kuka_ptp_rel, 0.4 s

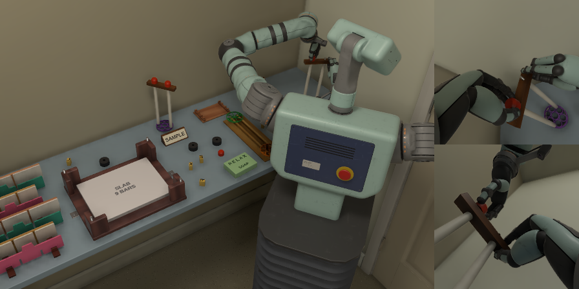R joints 53 2 -48 62 -99 -52 153, 616 123 198, 90 45 0, 0 1 100, 2, tips 13 29 104, 13 48 106, 5 38 53. L joints 79 60 -53 100 91 -92 76, 580 185 225, 0 0 -100, -99 14 0, 16, tips 13 -24 104, 20 -52 105, 5 -54 105. Torso joints 251. Base. Camera -1104 -79 1221, 70 28 -66, 37 -93 0

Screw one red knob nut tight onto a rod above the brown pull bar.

R: PTP_REL {A1 -0.01, A2 -0.06, A3 -0.09, A4 -0.34, A5 -0.10, A6 -0.21, A7 0.37}
R: GRIP(0.0)
L: PTP_REL {A1 -5.36, A2 -4.68, A3 11.26, A4 -15.86, A5 25.69, A6 1.21, A7 -62.06}
L: GRIP(0.8)
L: SET_thumb({thumb_x -0.9, thumb_y 0.0, thumb_z 0.7})
SET_torso({t1 1.0})
